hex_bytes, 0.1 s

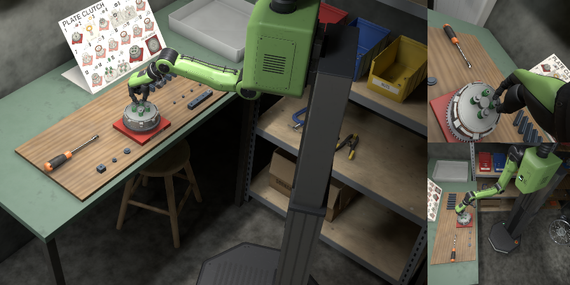R -210 1346 1631, 2 99 10, -97 0 25, 0, tips 4 38 125, 24 58 126, 6 45 77, -10 41 68. Base. Camera 2317, 3 69 73, 100 -4 0

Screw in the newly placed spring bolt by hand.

800800800800800800FFF8197FC7FA7EF8097FB800800800800800800800800800
